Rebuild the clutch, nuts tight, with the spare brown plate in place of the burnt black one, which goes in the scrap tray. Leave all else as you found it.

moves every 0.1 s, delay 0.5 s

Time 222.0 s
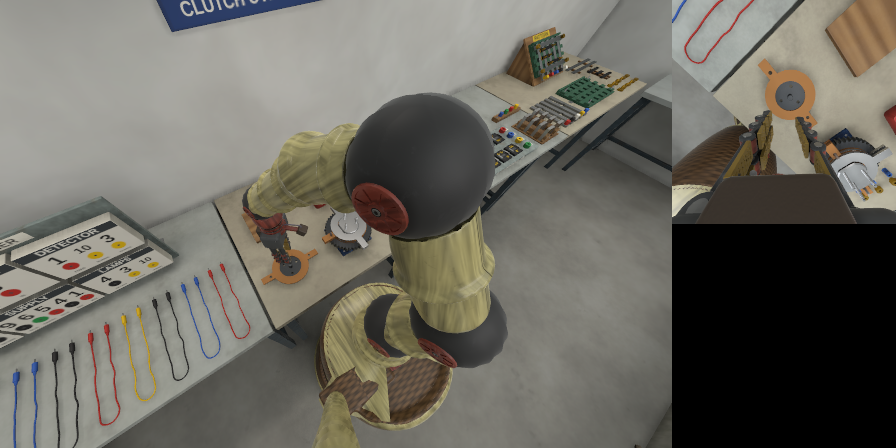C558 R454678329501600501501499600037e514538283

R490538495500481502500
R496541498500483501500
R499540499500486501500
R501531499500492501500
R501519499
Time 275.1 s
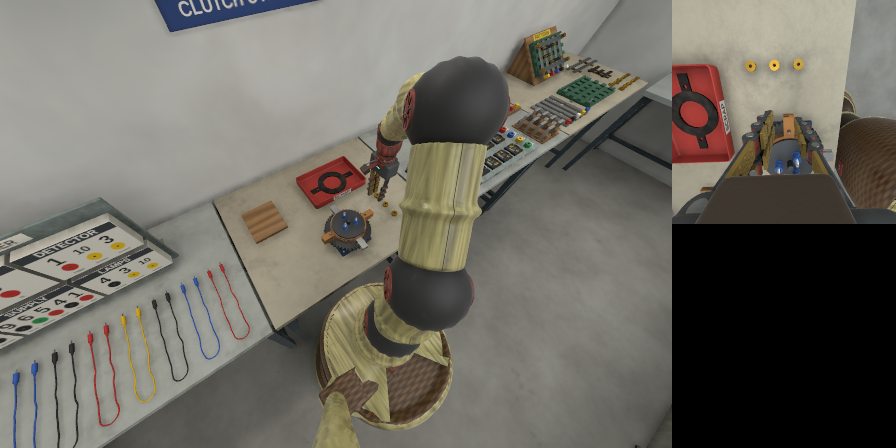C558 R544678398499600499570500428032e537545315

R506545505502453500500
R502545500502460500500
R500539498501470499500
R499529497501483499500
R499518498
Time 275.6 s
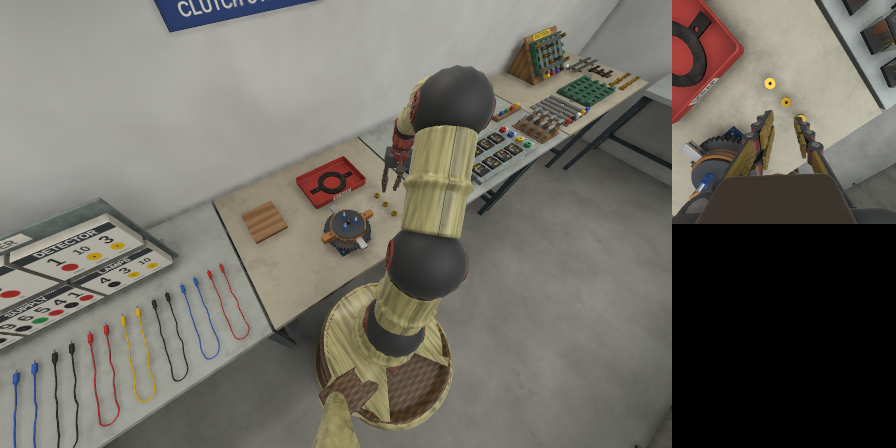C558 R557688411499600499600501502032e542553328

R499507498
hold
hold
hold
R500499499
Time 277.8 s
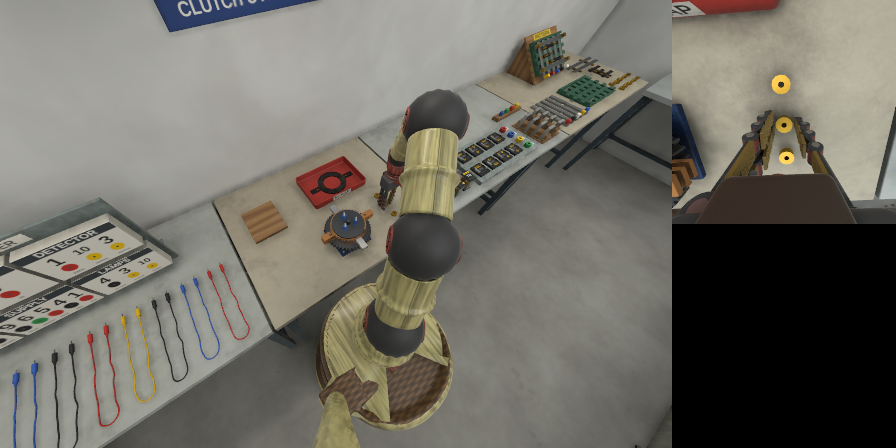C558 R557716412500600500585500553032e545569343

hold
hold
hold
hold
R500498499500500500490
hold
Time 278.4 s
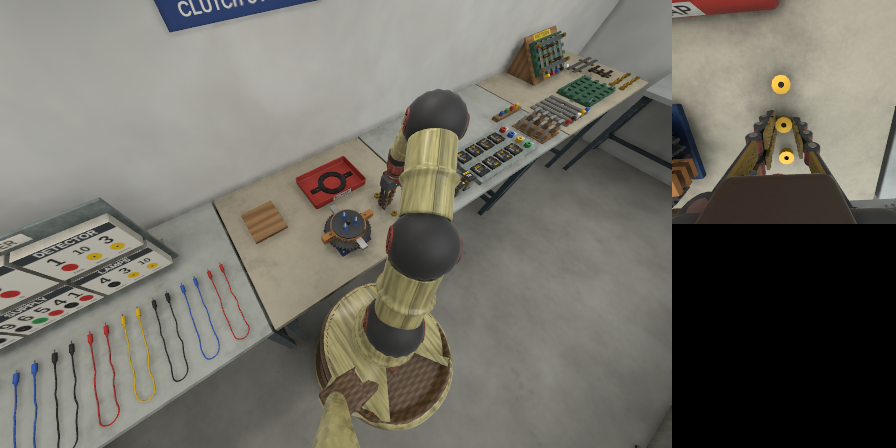C558 R557716412500600500585500553025e545569343

hold
hold
hold
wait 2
R500492498
R500485498500499500500
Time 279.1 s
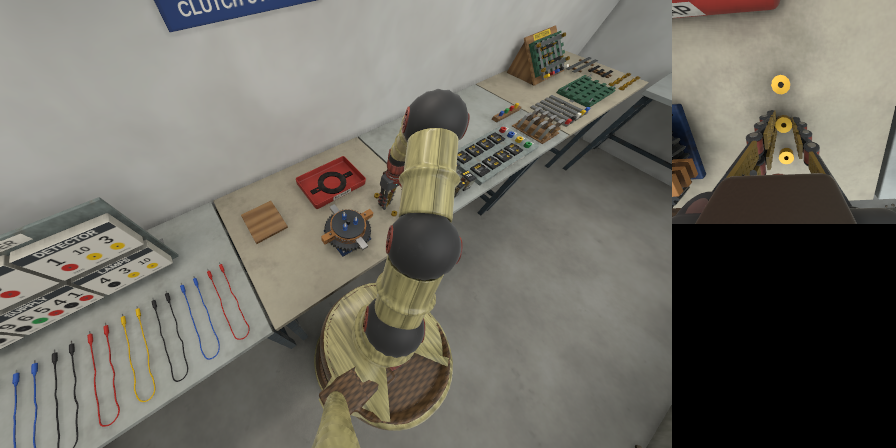C558 R557716412500600500585500553025e545569343

R500474499500493500500
R500465500500486500500
R500455500500476500500
R499450499500467500500
R498447498500462500500
R496448496500460500500
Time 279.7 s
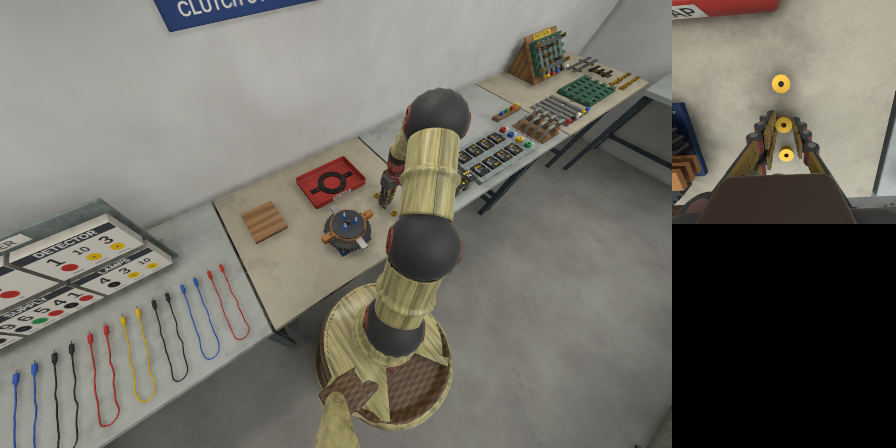C558 R557713411500600500584500555025e545566340

R487456490499458500500
R477466484499456500500
R467480477499456500500
R460490472500459501500
R457497470500461501500
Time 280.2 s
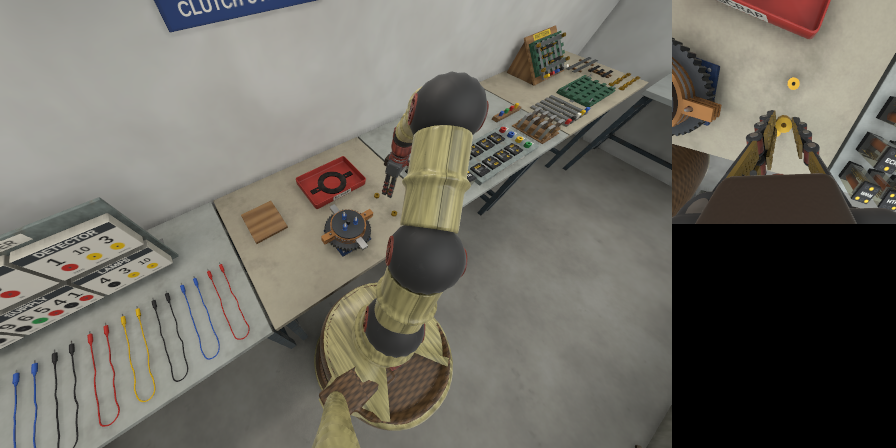C558 R557691412500600501550499587025e543556331

R458498469499461501500
R458499470499462501500
R458499470500462501500
R458499469500462501500
R459498470499463501500
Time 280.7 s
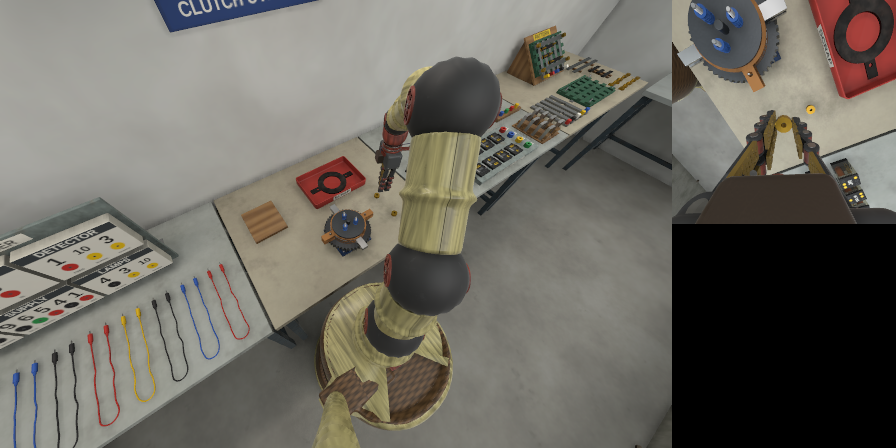C558 R542677401501600500467500594025e535545315

R463499474499468501500
R471502480499474501500
R482506487500484501500
R492508493500493501500
R498505498500498501500
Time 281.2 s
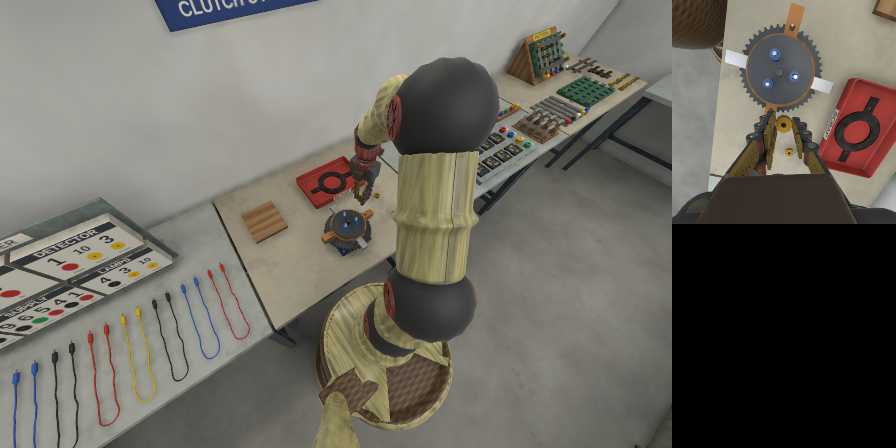C558 R520677386501600500413500550025e528541304

hold
hold
hold
hold
hold
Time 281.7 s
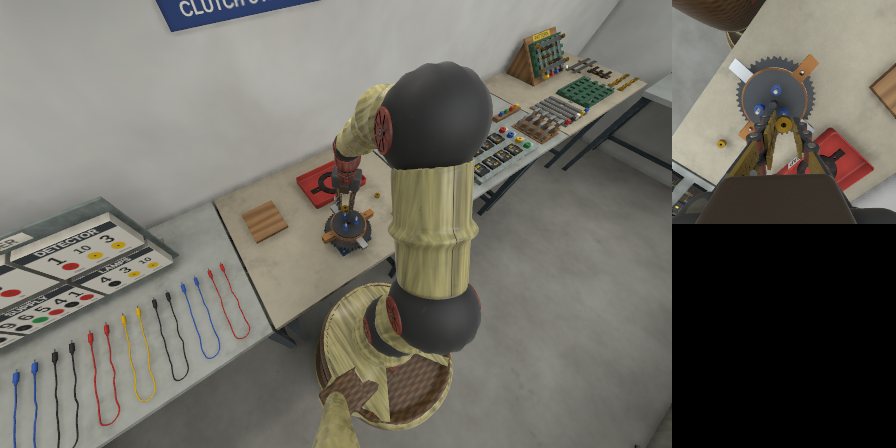C558 R509680378500600500402500519025e526541302

hold
R501499500
hold
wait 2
R500502498
R500505498
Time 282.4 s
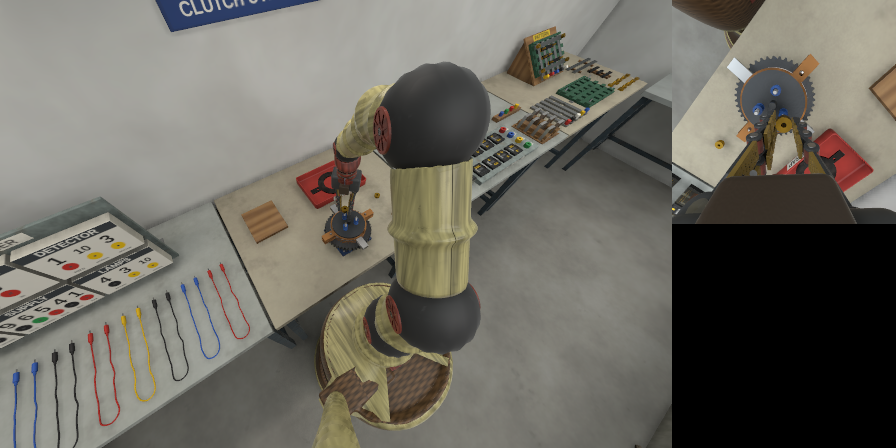C558 R509680379500600500402500519025e525541302

R501507498
R501507499
R501507499
R500506499
hold
hold
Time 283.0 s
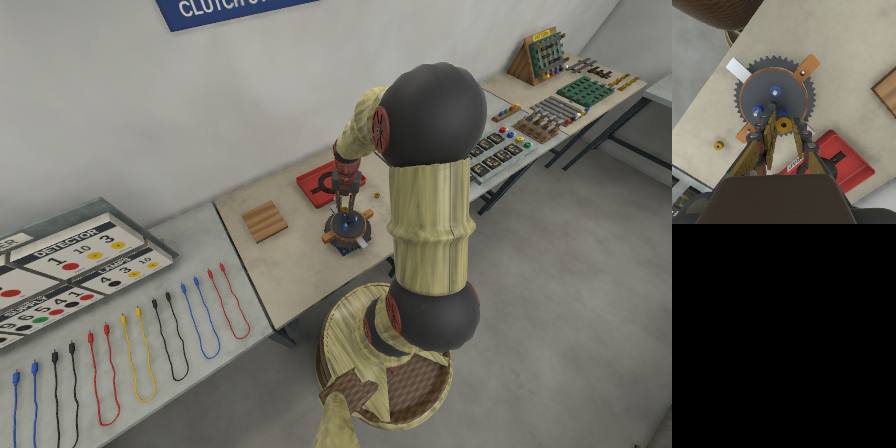C558 R509682379500600500402500519025e525542304

R501501499500523500500
R501501499500546500500
R501501499500556500500
R501500499500557499500
R501500499500557499500
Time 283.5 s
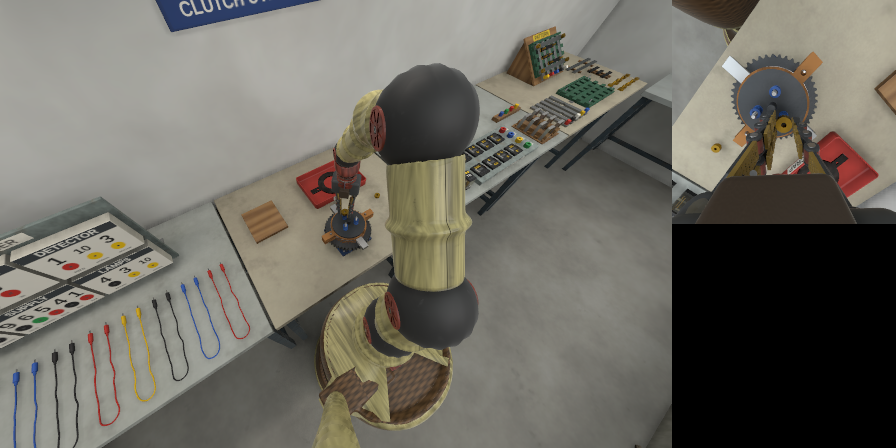C558 R509685379500600500402500519025e525543305

R501500499500557500500
R501500499500557500500
R501500499500557500500
R500500499500557500500
R500500499500558499500
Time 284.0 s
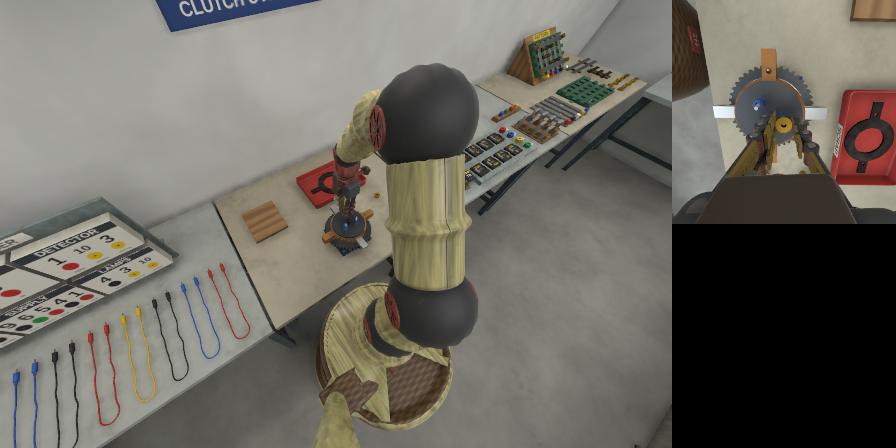C558 R509685379500600500449500586025e525543306

R500500499500557500500
R500500499500557500500
R500500499500557500500
R500500499500557500500
R500500499500558500500
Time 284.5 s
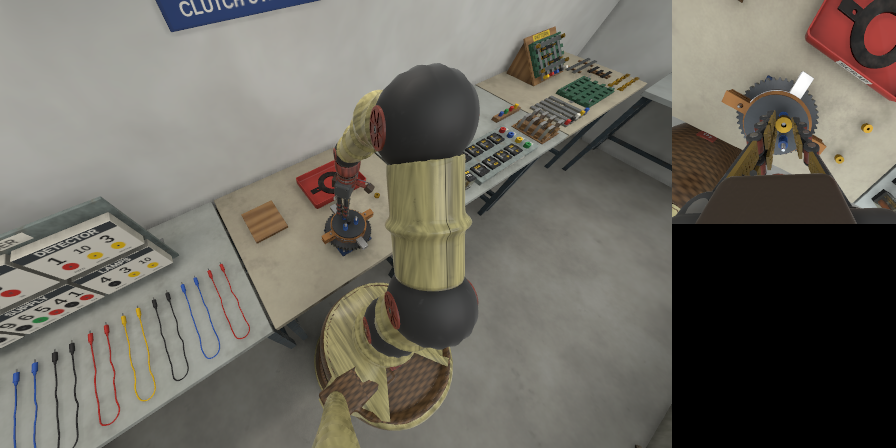C558 R509685379500600500548500588025e525543305

R500500499500558500500
R500500499500557499500
R500500499500557499500
R500500499500557500500
R500500499500557500500
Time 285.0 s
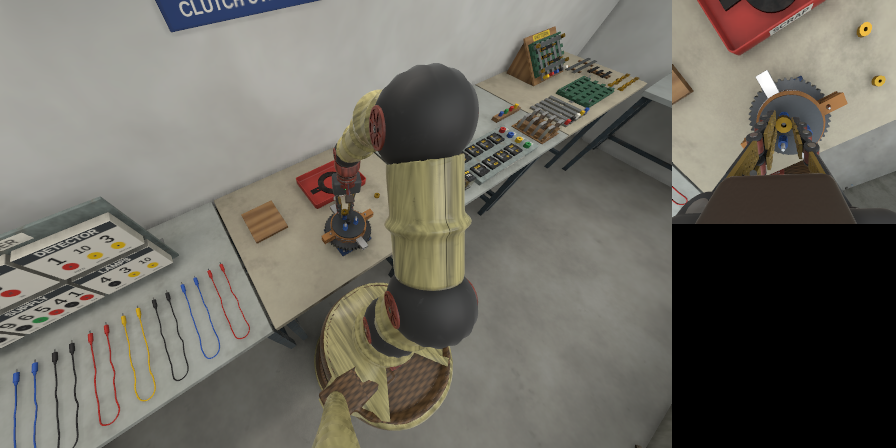C558 R509685379500600500600500492025e525543306

R500500499500557499500
R500500500500557499500
R500500500500557500500
R500500500500558500500
R500500500500558500500
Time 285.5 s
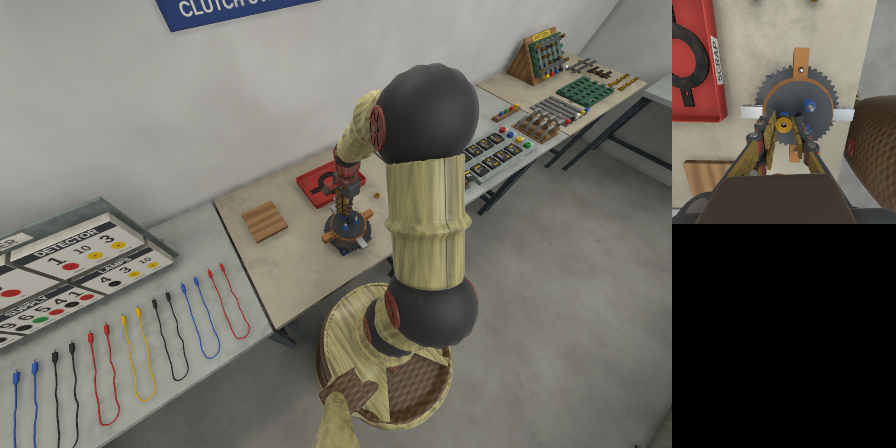C558 R509685379500600500543500410025e525543306

R500500500501553500500
R500500500501534500500
R500500500500513500500
hold
hold
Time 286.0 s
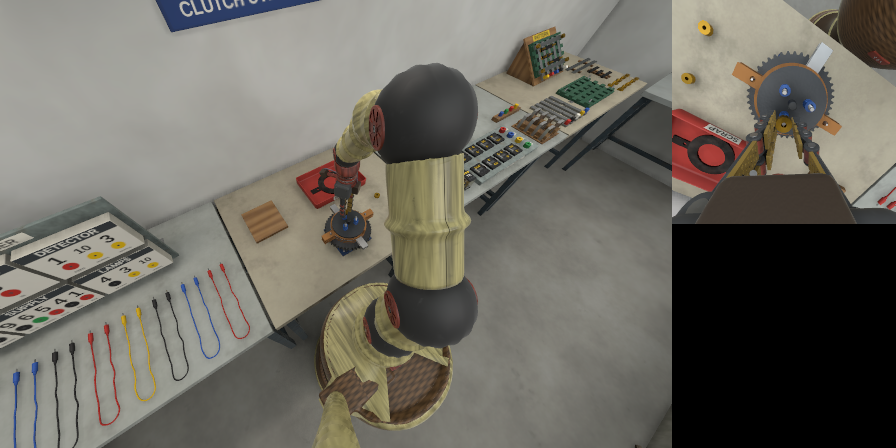C558 R509685379500600500444500417025e525543306

R500500500501499500510
R500500500501497500505
R501500500500491500500
R501499499500483500500
R501498499500468500500
R500498498500453500500
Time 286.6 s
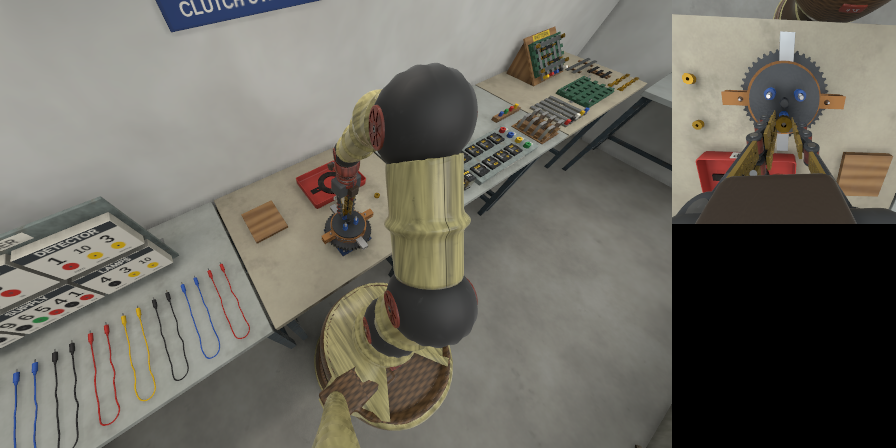C558 R508685379500600500422500438025e524543306

R500498498500446501500
R500498499500445501500
R501499499500445501500
R501499499500444500500
R501499499500444500500
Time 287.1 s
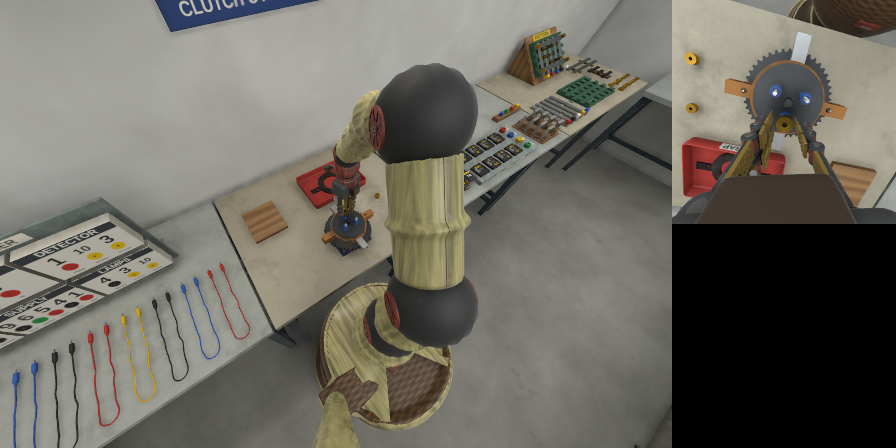C558 R509685379500600500442500419033e525543306

R500498499500445500500
R500498499500445501500
R500498499500444501500
R501499499500444500500
R501499499500445500500
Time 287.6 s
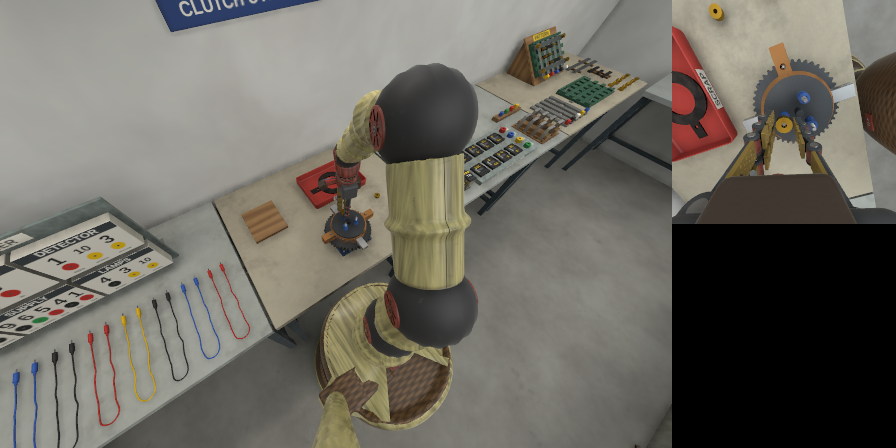C558 R509685379500600500548500412030e525543306

R500499499500445500500
R500498499500445500500
R500498499500444501500
R501498499500444501500
R501499499500445500500
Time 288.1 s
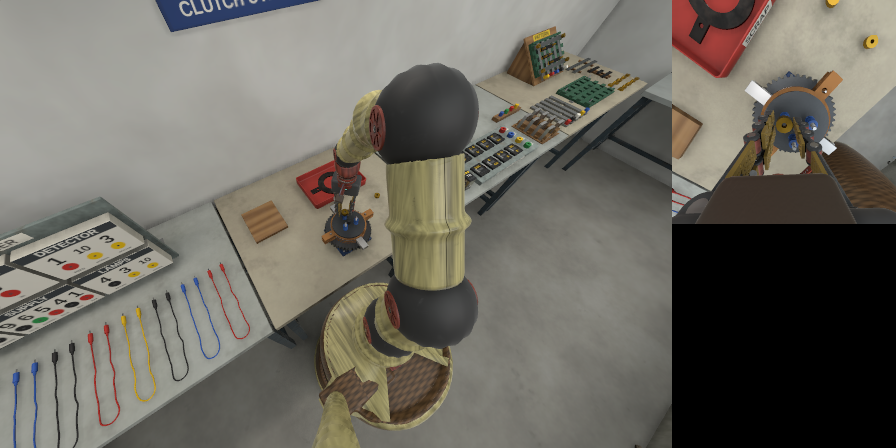C558 R509685379500600500600500495030e525543306

R501499499500445500500
R500499499500444500500
R500498499500444501500
R500498499500445501500
R501499500501445500500
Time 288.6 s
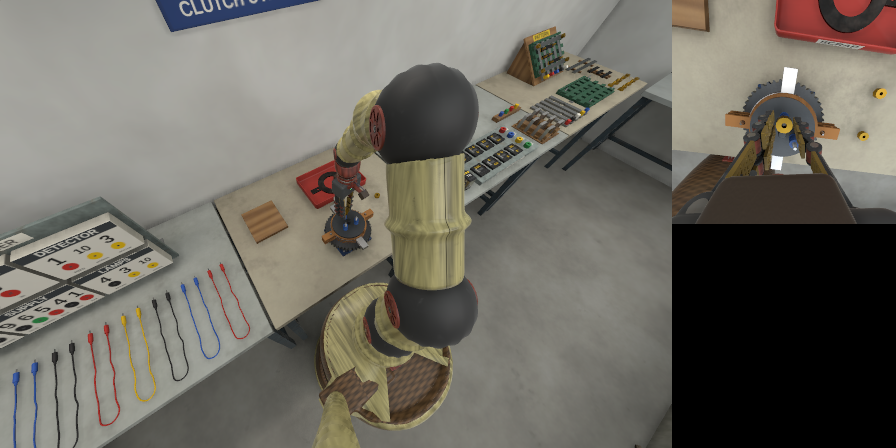C558 R509685379500600500556500583030e525543306

R501499499501444500500
R500498499500444500500
R500498499500445500500
R500499499500449500500
R500499499500467500500
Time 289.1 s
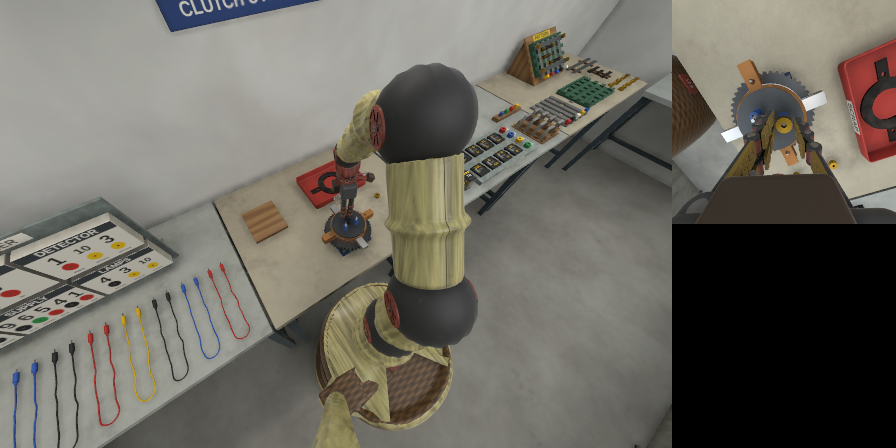C558 R509685379500600499468501595030e525543306

hold
hold
hold
R501498498500501501489
R501498499500504500500
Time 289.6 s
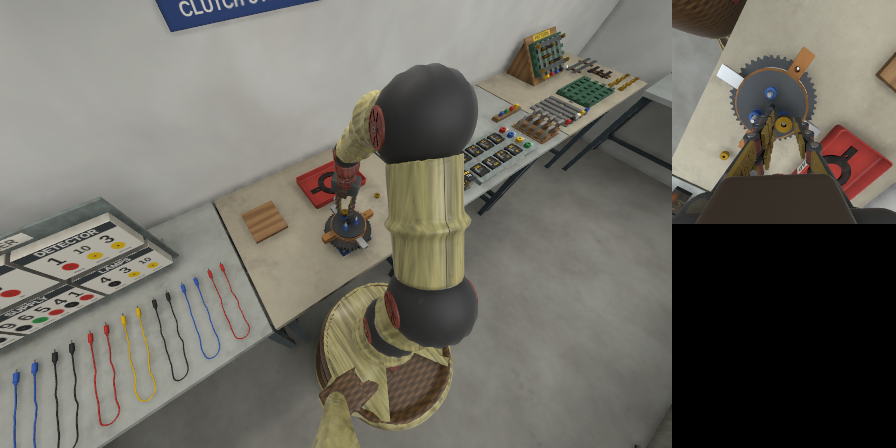C558 R509685379500600500403500524030e525543306

R501499499500509500500
R500499499500516500500
R500499499500532500500
R501498499500547500500
R501498499500554500500
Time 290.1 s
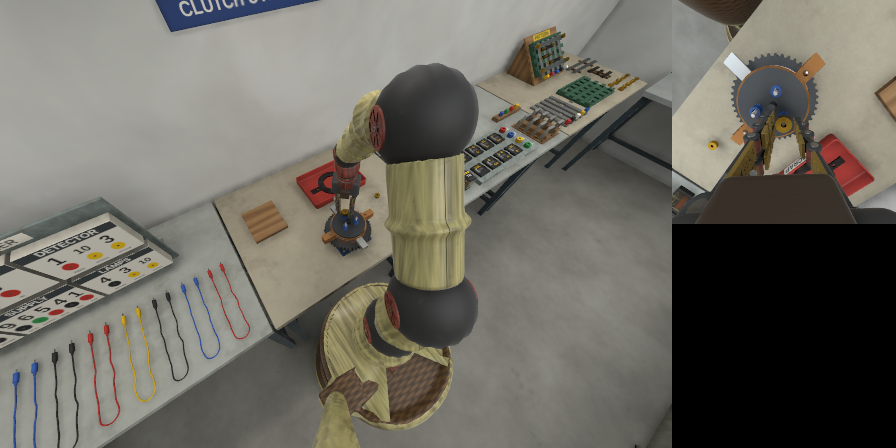C558 R509685379500600500401500516030e525543305

R500498499500555500500
R500498499500556499490
R500498499500556499500
R500498499500556500500
R500498499500555500500
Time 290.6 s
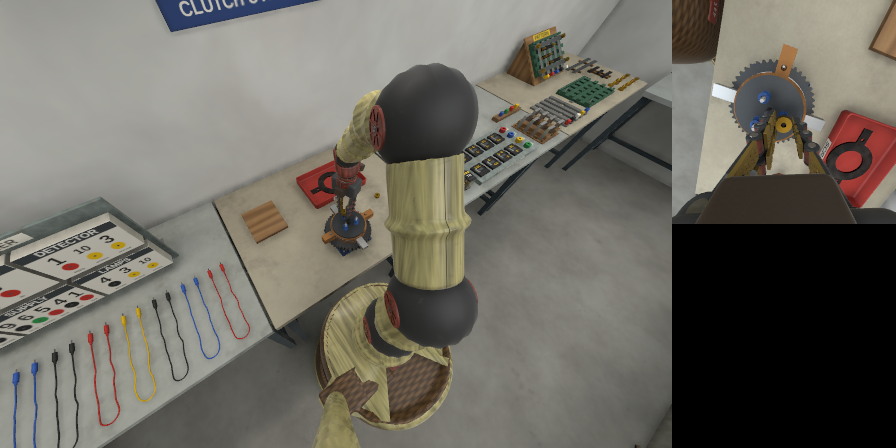C558 R509685379500600500431500572025e525543306

R500498499500555500500
R500498499500556500500
R500498499500556500500
R500498499500556500500
R500498499500556500500
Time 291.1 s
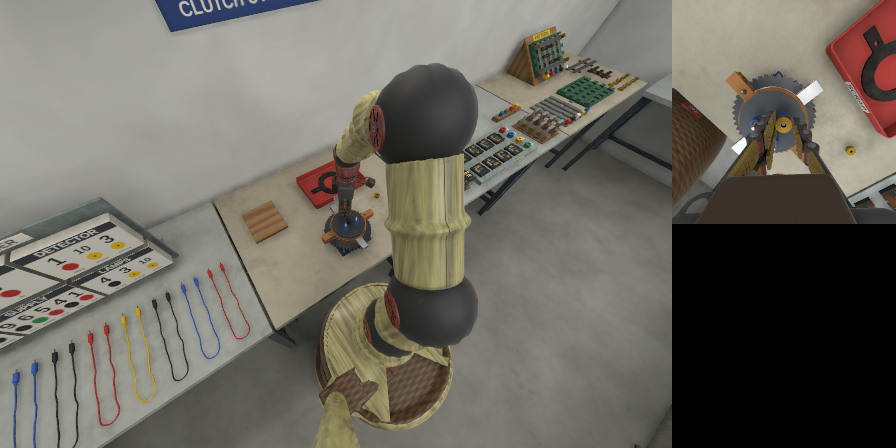C558 R509685379500600500516500599025e525543306

R500498500500555500500
R500498500500555499500
R500498500500556499500
R500498500501556499500
R500498500501555499500
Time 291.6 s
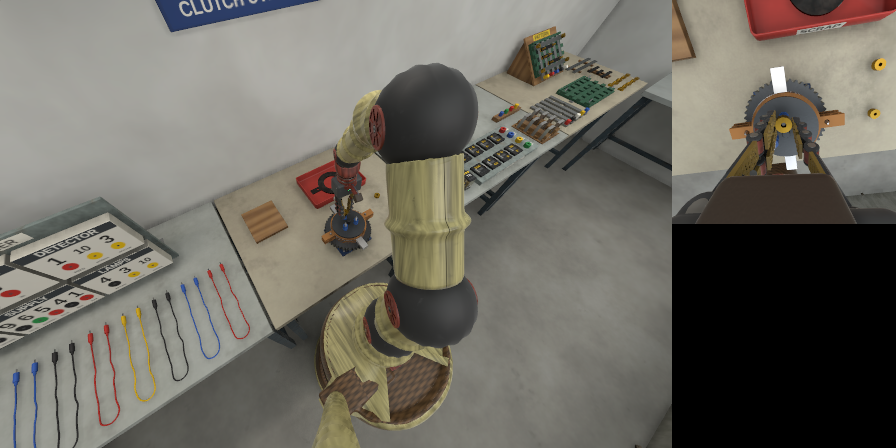C558 R509685379500600500593500537025e525543306

R500498500500555499500
R500498500500556500500
R500498500500556500500
R500498500500555499500
R501498500500555499500
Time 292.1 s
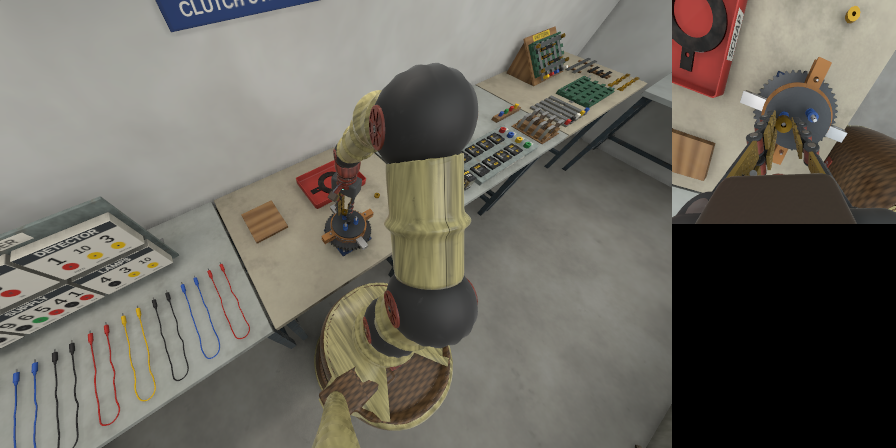C558 R509685379500600500580500440025e525543306

R501498500500556500500
R501498500500556500500
R501498500500552500500
R501497500500532500500
R501497499500512500500
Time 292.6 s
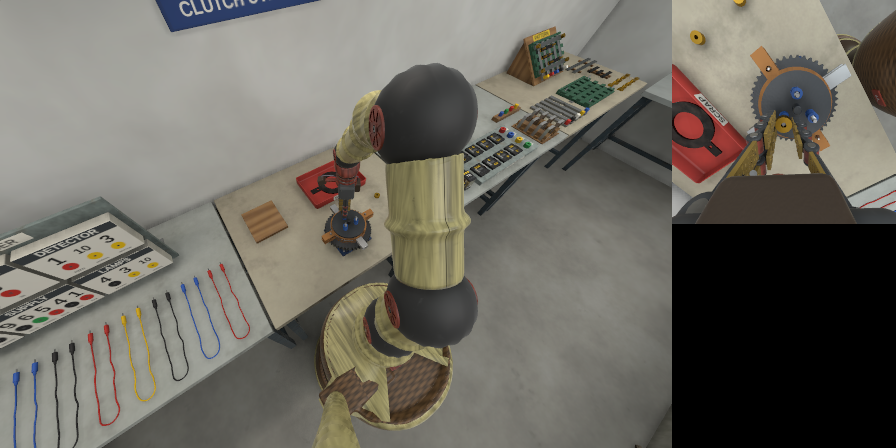C558 R508685379500600500491500400025e525543306

hold
hold
R501497499500498500510
R501497499500496500505
R501497499500491500500
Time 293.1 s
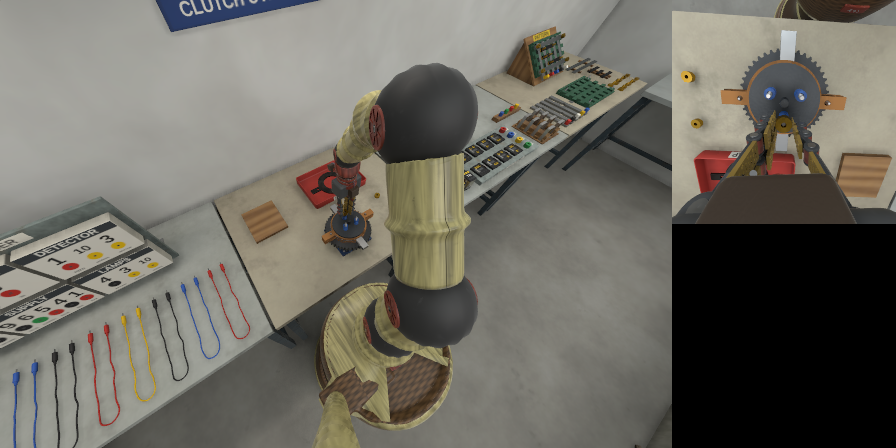C558 R509686379500600500422500438025e525543306

R501497499500484500500
R501497499500468500500
R501498499500453500500
R500499499500446500500
R500499499500444500500
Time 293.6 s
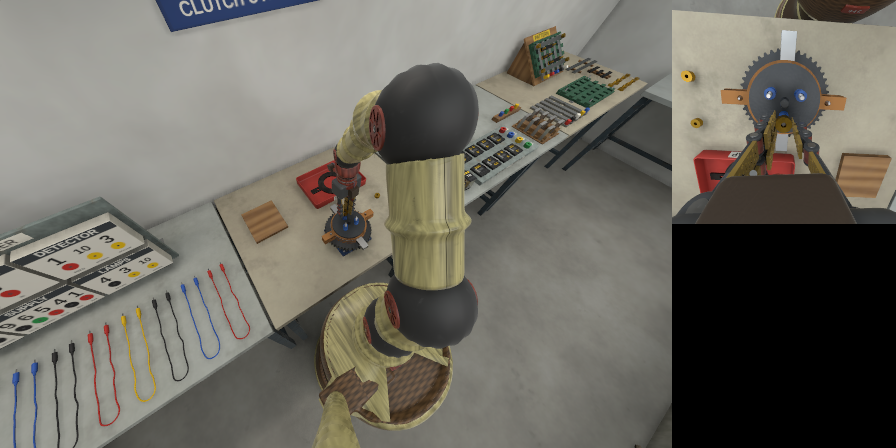C558 R509686378500600500426500433025e525543305

R500499499500444500500
R501499499500445500500
R501499499500445501500
R501499499500444501500
R500499499500444500500
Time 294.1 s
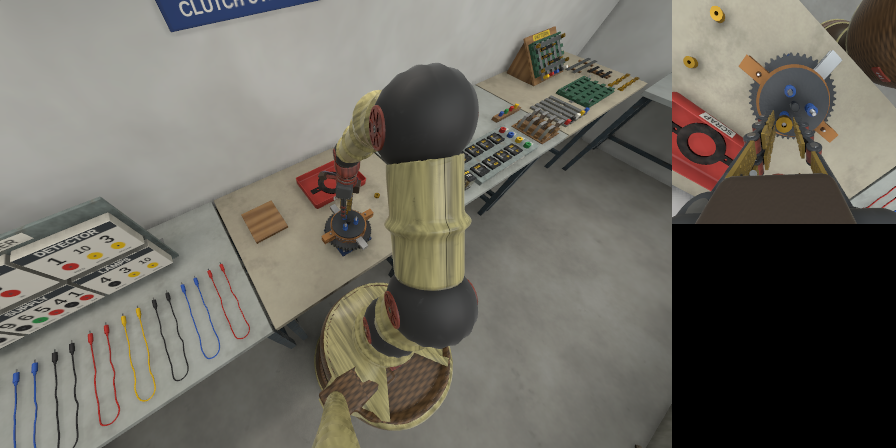C558 R509685379500600500487500401030e525543305

R500498499500445500500
R500498499500445500500
R501498499500444500500
R501499499500444500500
R500499499500445500500
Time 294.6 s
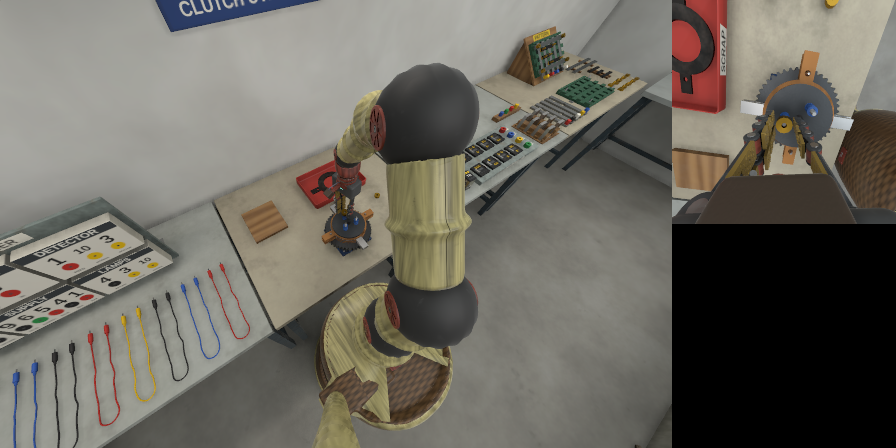C558 R509685379500600500585500447030e525543305

R500499499500445500500
R500498499500444500500
R501498499500444500500
R501498499500445501500
R500499499500445501500
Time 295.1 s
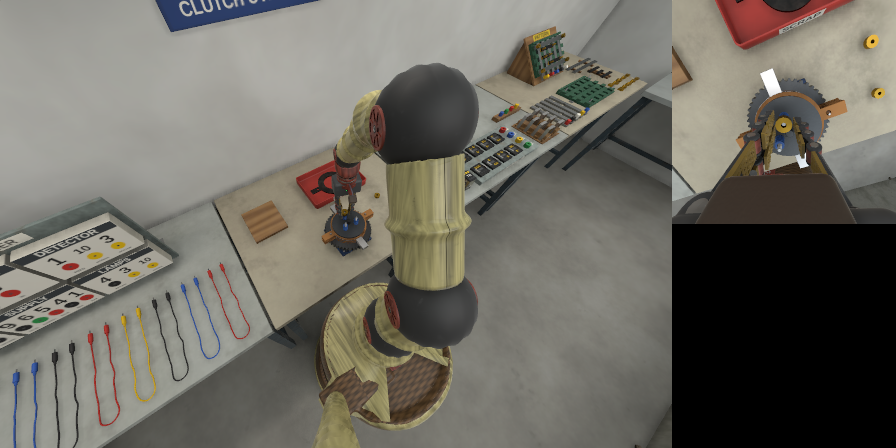C558 R509685379500600500594500535030e525543306

R500499499500444500500
R500499499500444500500
R500498499500445500500
R501498499500445500500
R501498499500444500500
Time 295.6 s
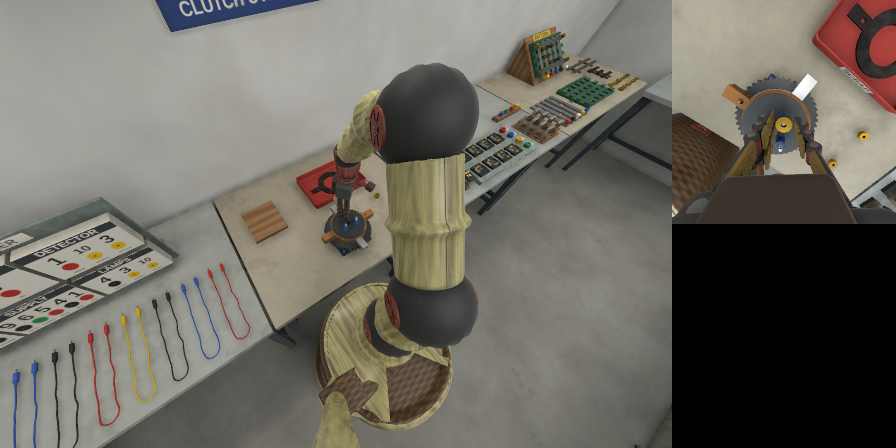C558 R509685379499600500509500600030e525543306

R500499499500444501500
R500499499500449501500
R501499499500468500500
R501498499500488500500
R500498499
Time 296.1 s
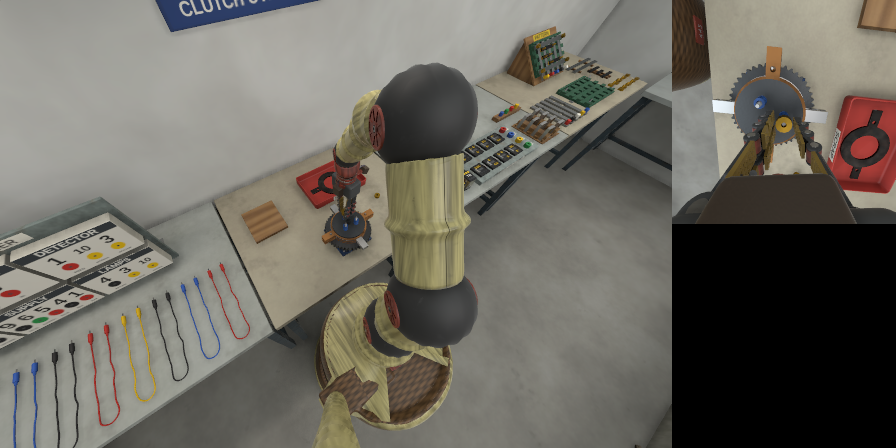C558 R509685379501600500419501559030e525543306

hold
R500499499501500500489
R500499499501501500500
R500498499500504500500
R501498499500509500500
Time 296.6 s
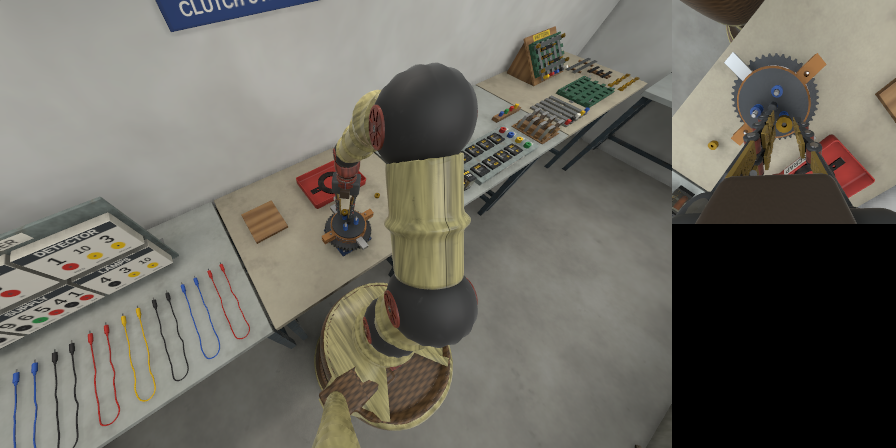C558 R509685379500600499401500513030e525543306

R501499499500517500500
R501499499500532500500
R500498499500547500500
R500498499500554500500
R500499499500555500500
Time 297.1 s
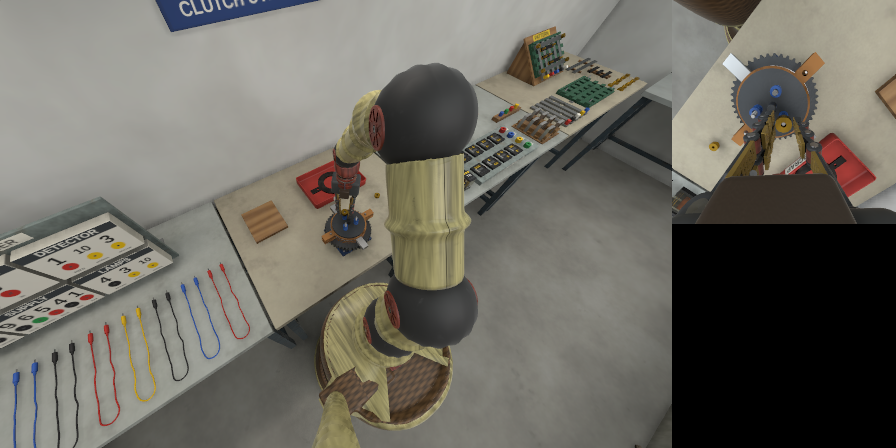C558 R509685379500600500402500520030e525543306

R500499499500555500500
R500499499500555499500
R500499499500556499490
R500499499500556500500
R500499499500556500500
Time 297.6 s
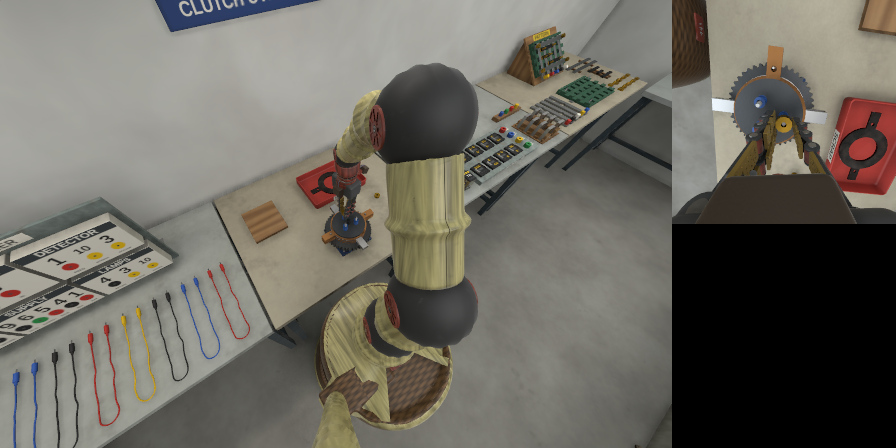C558 R509685379500600500447500585025e525543306

R500499499500555500500
R500499499500555500500
R500499499501556500500
R500499500501556500500
R500499500500555500500
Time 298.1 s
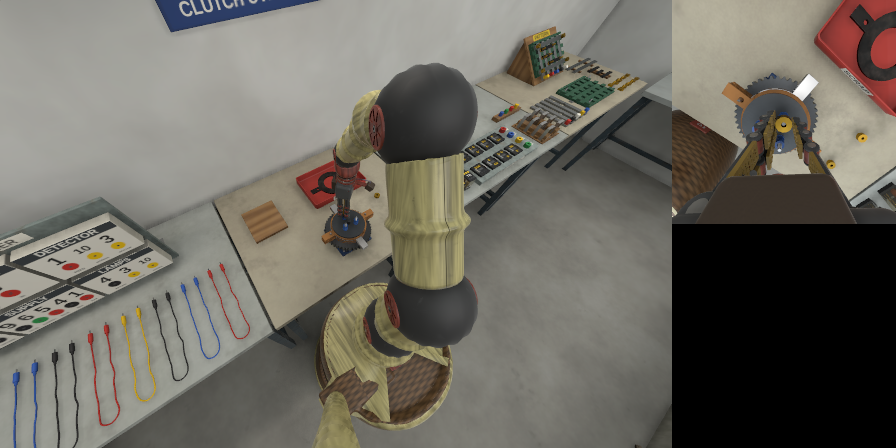C558 R509685379500600500536500593025e524543306

R500499500500555500500
R500499500500556499500
R500499500500556499500
R500499500501555499500
R500499500501555499500
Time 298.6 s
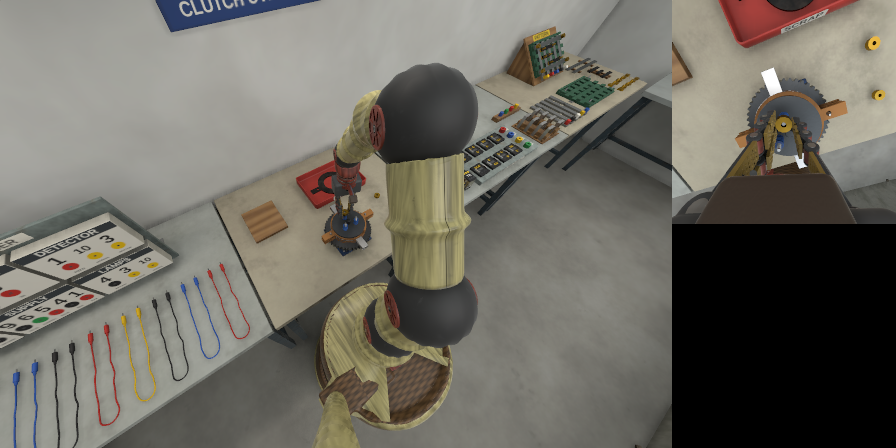C558 R509685379500600500600500508025e525543306

R500499500500556500500
R501499500500556500500
R501499500500555500500
R501499500500555499500
R501499500500556499500
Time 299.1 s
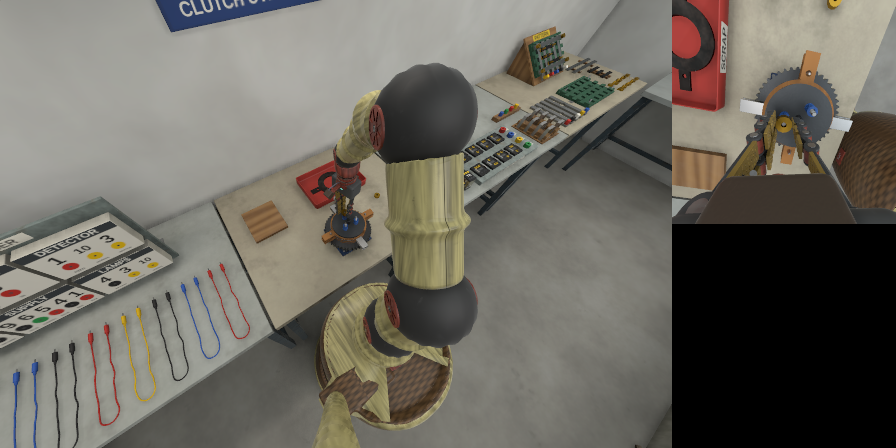C558 R509685379500600500558500419025e524543306

R501499500500556500500
R501499499501552500500
R501499499500532500500
R501499499500512500500
hold
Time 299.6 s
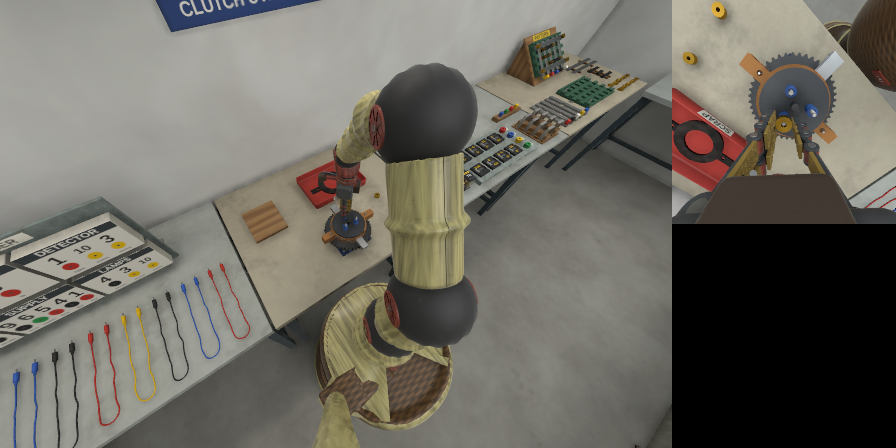C558 R509685379500600500470500404025e525543306

hold
R501499499500498499510
R501499499500496499505
R501499499500491500500
R501498499500484500500
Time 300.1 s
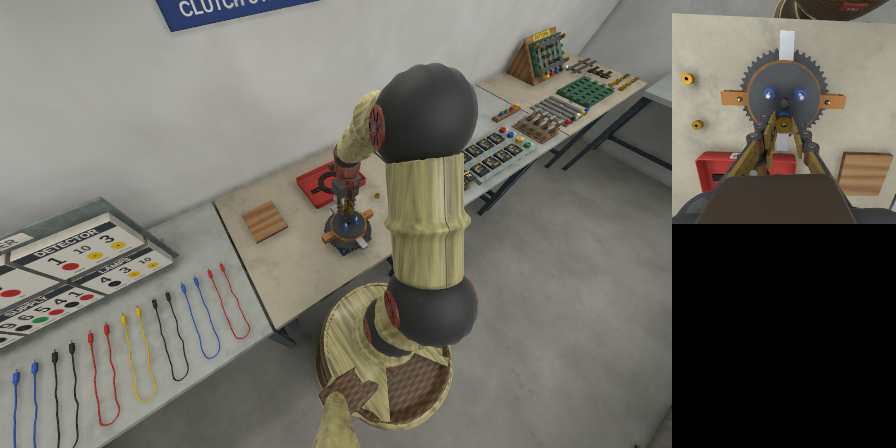C558 R509686379500600500421500438025e525543306

R500498499500468500500
R500498499501453500500
R500499499500446501500
R500499499500445501500
R501499500500444500500
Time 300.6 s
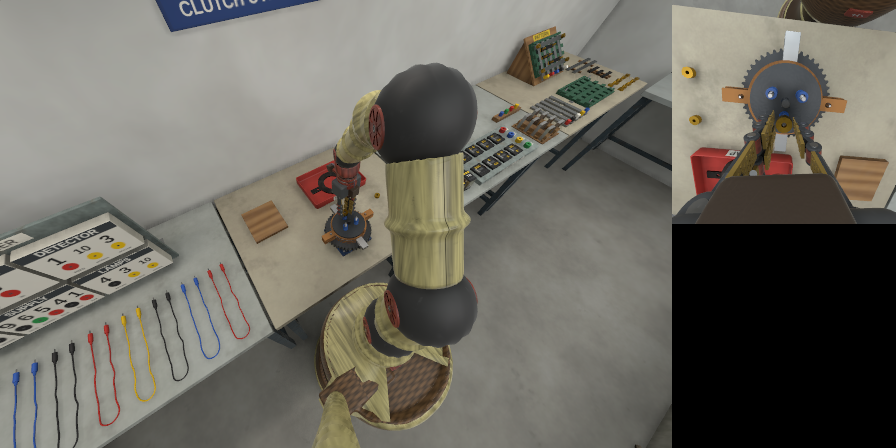C558 R509686379500600500431500428035e525543306

R501498499500444500500
R500498499500445500500
R500498499500445500500
R501499499500444500500
R501499499500444501500
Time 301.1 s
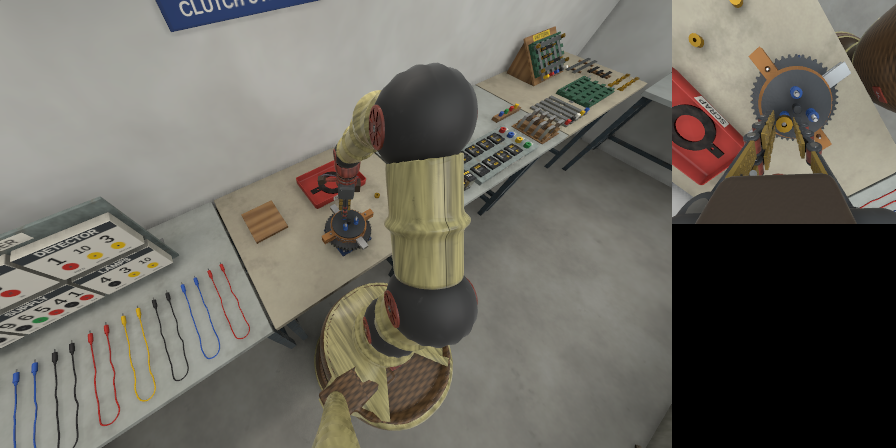C558 R509686379500600500518500402030e525543306

R501499499500445501500
R500498499500445500500
R500498499500444500500
R500498499500444500500
R501499499500445500500
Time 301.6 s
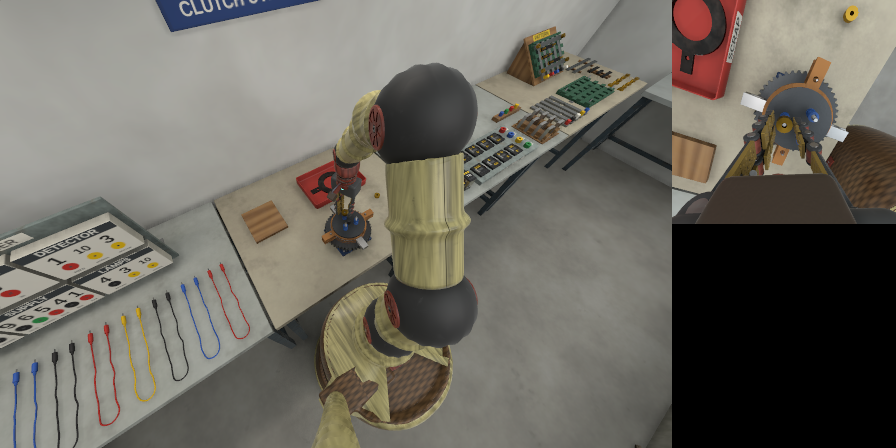C558 R509686379500600500594500465030e525543306

R501499499500445500500
R500499499500444500500
R500498499500444500500
R500498499500445501500
R500498499500445501500
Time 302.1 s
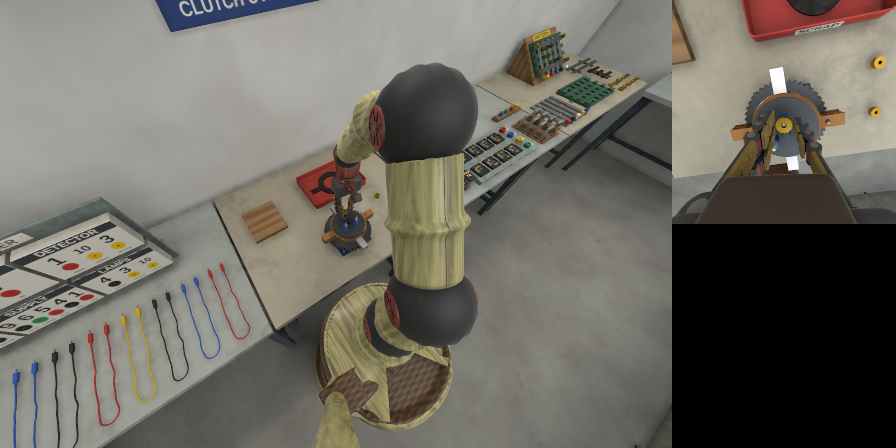C558 R509685379500600500579500562030e525543306

R501499499500445500500
R501499499500444500500
R500499499500444500500
R500498499500445501500
R500498499500445501500
